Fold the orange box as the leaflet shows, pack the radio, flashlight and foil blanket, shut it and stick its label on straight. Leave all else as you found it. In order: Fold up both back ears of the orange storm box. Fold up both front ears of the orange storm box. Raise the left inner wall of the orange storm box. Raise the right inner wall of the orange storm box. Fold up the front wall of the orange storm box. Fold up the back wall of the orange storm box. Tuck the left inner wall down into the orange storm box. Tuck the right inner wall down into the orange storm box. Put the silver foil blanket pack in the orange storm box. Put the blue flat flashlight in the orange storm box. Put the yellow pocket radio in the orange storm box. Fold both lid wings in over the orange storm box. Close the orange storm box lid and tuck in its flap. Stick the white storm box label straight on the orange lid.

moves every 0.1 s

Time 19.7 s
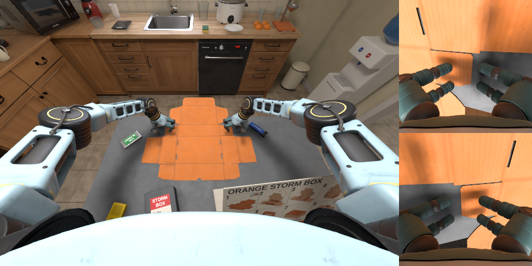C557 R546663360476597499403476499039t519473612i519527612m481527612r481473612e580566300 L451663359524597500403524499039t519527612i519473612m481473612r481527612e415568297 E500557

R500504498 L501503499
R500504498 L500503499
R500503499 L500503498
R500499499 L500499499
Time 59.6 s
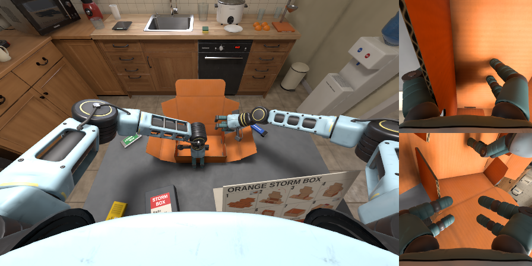C557 R522637348430567524428435476037t519474611i519527611m481527611r481473612e606564286 L498660317500600499499501600083t518550631i519451631m481452632r481550631e432568304 E500557

R500514465475500500500e501502498 Lt500498501r500499501
R501511466475500500500t500498501e500500500
R502510466478500500500
R502510472484500500500 Lt500496501i500505501m500503500r500495501
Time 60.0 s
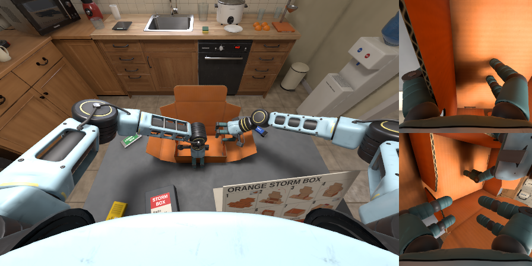C557 R522640336430572506428431494038t519472612i519527611m481527611r481475610e607564285 L498660317500600499499501600082t518550631i519451631m481452632r481549631e432568304 E500557

R501512483r500497502 Lt500493500i500510500m500508500r500490500
R500512493
R500510498497499500500r500495503 Li500507500
Rt500498501r500493504 Lr500492501
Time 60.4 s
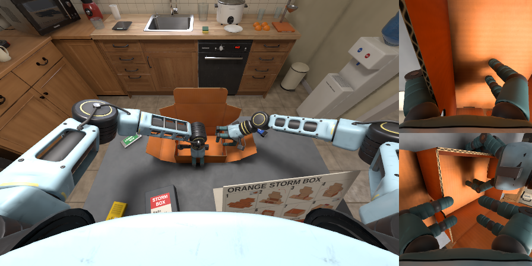C557 R523642332431572501428431498036t519475610i519527611m481527611r481478609e607564285 L498660318501600499499501600072t518548631i519460631m481458632r481547631e432568303 E500557

Rr500491505 Lt500496501i500501500m500501500r500493501
Rt500496502r500489505 Lt500498501i500498500m500497500r500495501
Rr500487506 Li500496500m500496500r500497501
Rt500495503r500486507 Lt500499501i500495500m500495500r500498501
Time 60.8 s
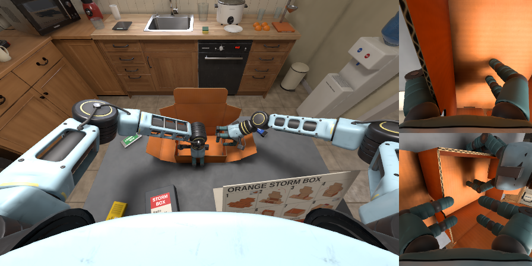C557 R523642332432573501427432498035t518475610i519527611m481527611r481478609e607564285 L498660318501600499499501600074t518549631i519458631m481457632r481548631e432568304 E500557

Rt500494503r500485507 Lm500495500r500498501
Rr500485506 Lt500499501i500497500r500498501
Rt500493503r500484505 L499504500i500497500r500498500
Rr500484505 L499485500t500499500m500498499
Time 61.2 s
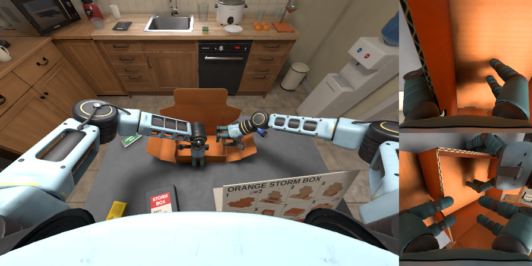C557 R523642332432573501427432499036t519475611i519527611m481527611r481476610e607564285 L498660318500600499499501600079t518550631i519455631m481453632r481550631e432568304 E500557

R499508500499500502500t500492504r500484506 L499462500r500498500
Rr500483506 L496436501t500497500i500501500m500501500r500497501e482465505
Rt500492503 L491425500497498499500t500495499i500504496m500505498r500494497e475459503
Rt500492503r500482506 L478436495493487494500t500489490m500511488e458467495
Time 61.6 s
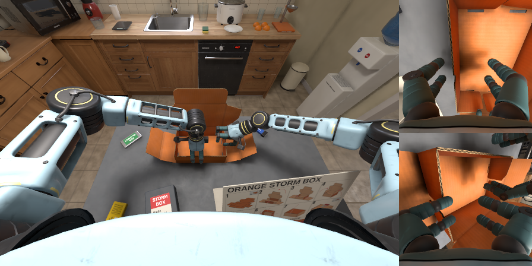C557 R523642332432573501427432499037t518474611i519527611m481527611r481475610e607563285 L496640317502600495497505600073t518545630i519456630m481455631r481544630e427559305 E500557

Rt500492503r500481506 L465454490487475489500t500492491i500506491m500508491r500495493
Rt500492503 L454469492483466484500t500495491i500505491m500505491r500495491
Rr500481506 L448476500481462482500t500498495i500505492m500502495r500495492
Rt500491503 L446480511481460482500t500497499i500504500m500504499r500496500
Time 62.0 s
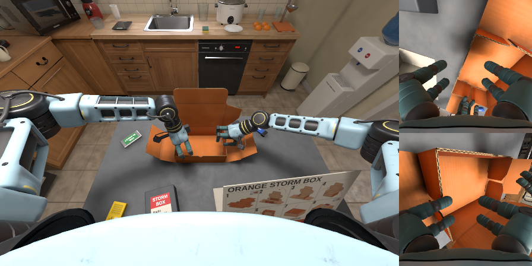C557 R523641332432573501427432499038t519473612i519527611m481527611r481474611e607563285 L484630314520597484468522592060t518538621i519462622m481462621r481539622e405555297 E500557

Rr500481506 L445483520481460482500t500492497i500512499m500512496r500488499
Rr500481506 L444485526481460482500t500498499i500503499m500503499r500497499
L443486529481460482500t500495498i500508496m500507498r500491496
Rr500480506 L441488527481460482500t500504500i500495498m500494500r500505497
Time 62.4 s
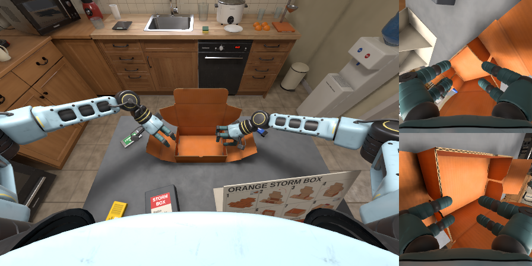C557 R523641332432573501427432499038t518473612i519527611m481527611r481473611e607563285 L464623323552583480437553557047t518532618i519470620m481469619r481531621e388556281 E500557

L438492523482460482500
Rr500480506 L436497519482460482500r500506499
L436504515483461482500
Rr500480506 L439516511486469486500
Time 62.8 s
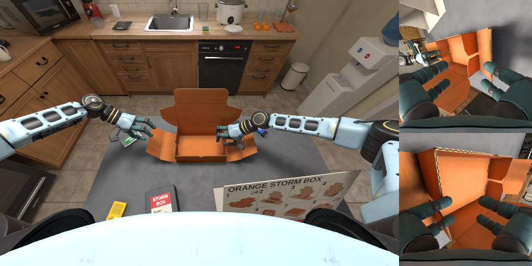C557 R523641332432574501426432499038t518473612i519527611m481527611r481473612e608563285 L443622329575566494435575513056t518536619i519464619m481464619r481536619e379557267 E500557

Rr500480506 L446529508491479490500
L460543505495488495500
L476553503e509517513
L493561502
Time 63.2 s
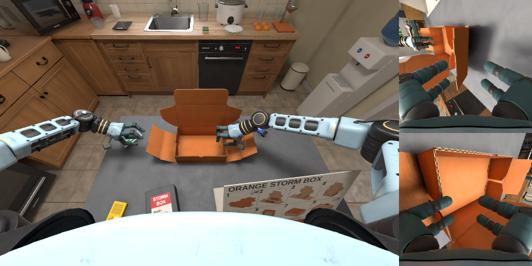C557 R523641332432574501426432499038t518473612i519527611m481527611r481472612e608563285 L430636330580560501440580499056t518536619i519464619m481463619r481537619e379562265 E500557

L507560501
Rr500481505 L523544501
Rr500482505 L536522501
L544497502500500500500
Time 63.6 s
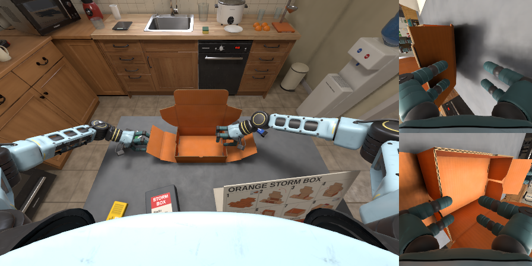C557 R523642332432574501426432499038t518473612i519527611m481527611r481472612e608563285 L437650330580561501439580499056t518536619i519464619m481463619r481537619e384569271 E500557

Rt500491503 L547480502500500498500
Rt500491504 L549474502500500497500
L548477501500500496500
L535485502
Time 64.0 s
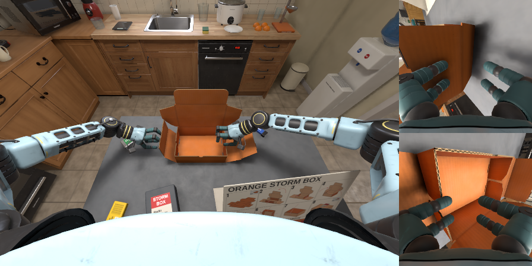C557 R523642332432574501426432499038t519472612i519527611m481527611r481472612e607563285 L452642331581558501442581499056t518536619i519464619m481463619r481537619e384567272 E500557

L520492501i500499499
hold
Rr500483505
L501501502i500499500
hold
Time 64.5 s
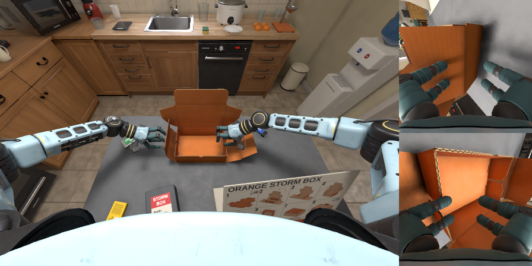C557 R523642332433574501426433499039t519472612i519527611m481527611r481472612e607563285 L455641330582557501443582499057t518536619i519464618m481464619r481537619e384567272 E500557

Rt500492503 L511500502500500499500
L528498502500500498500
L543500502500500497500
L551504502500500496500i500500501
